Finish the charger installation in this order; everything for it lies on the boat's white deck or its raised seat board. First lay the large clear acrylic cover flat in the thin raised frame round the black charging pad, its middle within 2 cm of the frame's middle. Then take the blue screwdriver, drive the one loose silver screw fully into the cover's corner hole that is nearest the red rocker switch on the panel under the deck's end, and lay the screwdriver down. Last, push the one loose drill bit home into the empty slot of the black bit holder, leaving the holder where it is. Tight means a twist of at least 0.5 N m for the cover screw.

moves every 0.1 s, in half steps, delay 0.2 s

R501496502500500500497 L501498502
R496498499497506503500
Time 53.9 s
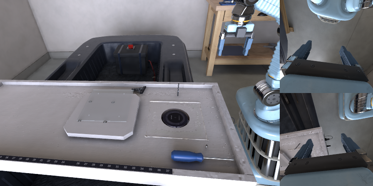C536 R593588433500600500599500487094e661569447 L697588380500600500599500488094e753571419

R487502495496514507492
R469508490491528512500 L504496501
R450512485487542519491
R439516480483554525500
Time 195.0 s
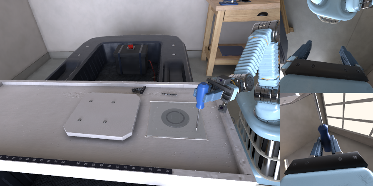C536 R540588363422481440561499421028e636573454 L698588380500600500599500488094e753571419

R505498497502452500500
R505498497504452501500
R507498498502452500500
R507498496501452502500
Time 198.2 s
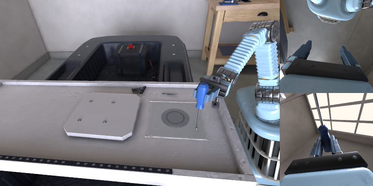C536 R540589362429481432569500428029e635574456 L698588380500600500599500488094e753571419

R497512505503546497500
R497512505501546496500
R496512507501546496500
R497510505500546498500
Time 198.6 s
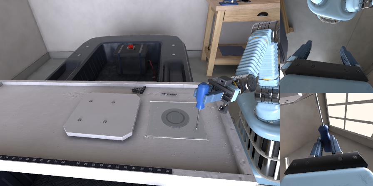C536 R539589363412482456545501411029e634574451 L698588380500600500599500488094e753571419

R497510505500546498500
R499510506500546498500
R500510508500546498500
R500510506500546498500
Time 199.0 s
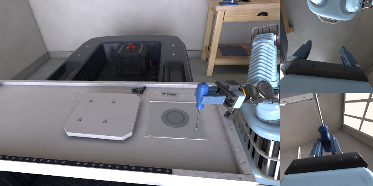C536 R539589364403481484517500401029e629576442 L698588380500600500599500488094e753571419

R500508506500546498500
R500508506500546498500
R502508507500548498500
R502508507500548498500
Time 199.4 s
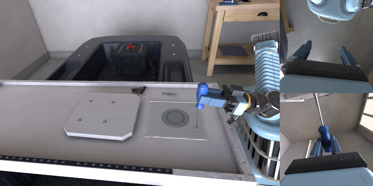C536 R539589364403481513487501401029e624580429 L698588380500600500599500488094e753571419

R502508507500548498500
R502506507500544500500
R505506505500538500500e477546434
R505506505500532498500
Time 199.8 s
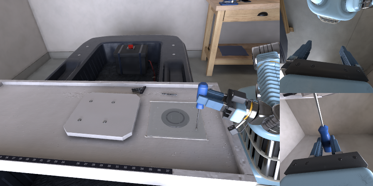C536 R539589365411481541458501409029e620587415 L698588380500600500599500488094e753571419

R503506505499520498500
hold
hold
R502506500
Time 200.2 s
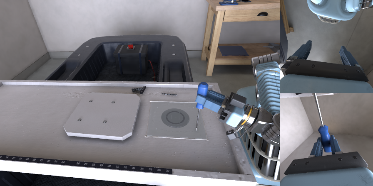C536 R540589366417481553446500416029e618592409 L698588380500600500599500488094e753571419

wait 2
R502506500500498498500
R502504500500490498500
R502502500499478498500
R500500500499466498500
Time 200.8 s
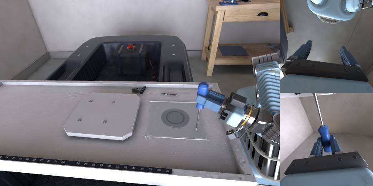C536 R540589366415481549450500414029e618591411 L698588380500600500599500488094e753571419

R500500498500460498500
R500500498500460498500
R500500498500458498500
R500500498500458498500
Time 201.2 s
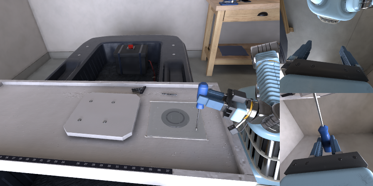C536 R539589365405481526474500403029e621583424 L698588380500600500599500488094e753571419

R502500499500458498500
R503500497500458498500
R503500497500456498500
R503500497500456498500
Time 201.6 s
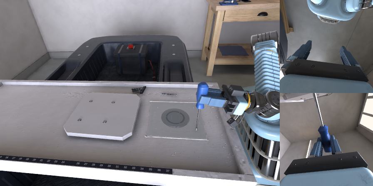C536 R539589364402481498503500400029e626578437 L698588380500600500599500488094e753571419

R502500499500456498500
R502500499500454498500
R503500497502454500500
R505500497502456500500
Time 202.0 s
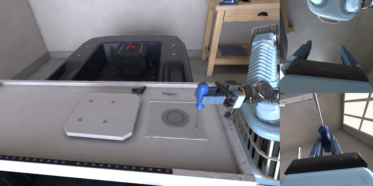C536 R539589363407481468532499405029e632574448 L698588380500600500599500488094e753571419

R504500499502460499500
R504500499502468499500
R502500500502480499500
R502500500502490500500
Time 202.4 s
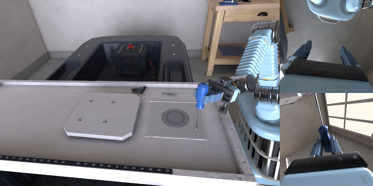C536 R539589363419481445556499417029e635574453 L698588380500600500599500488094e753571419

hold
hold
R501500504498500500500
R500498506496502499500
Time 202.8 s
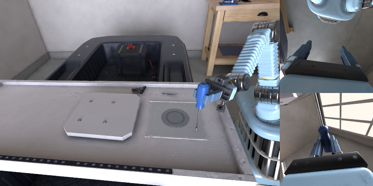C536 R540589363421481442559500419028e635574454 L698588380500600500599500488094e753571419

R499496510494506499500
R498496514492508498500
R499496518488510497500
R499496518488510497500
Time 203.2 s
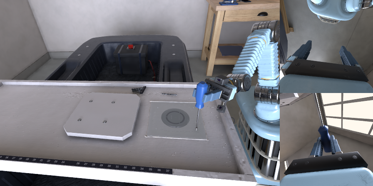C536 R539589364419480446556496418028e635574454 L698588380500600500599500488094e753571419

R500496516490510498500
R500498516490510498500
R502498517490510498500
R502498517490510499500
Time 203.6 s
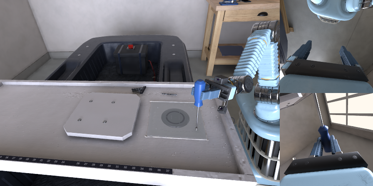C536 R538589367415477453550488414028e635574453 L698588380500600500599500488094e753571419

R502498515490510498500
R503498513492508498500
hold
hold
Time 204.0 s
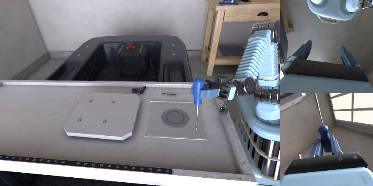C536 R538590370411475461544481412028e635574453 L698588380500600500599500488094e753571419

hold
R501498502500500500510
R501498502500500500503
R501496502500500500503
hold
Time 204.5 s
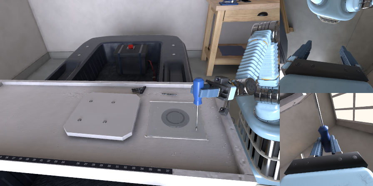C536 R538590371411475461544481412037e635574453 L698588380500600500599500488094e753571419

hold
hold
R501492502
R501486502
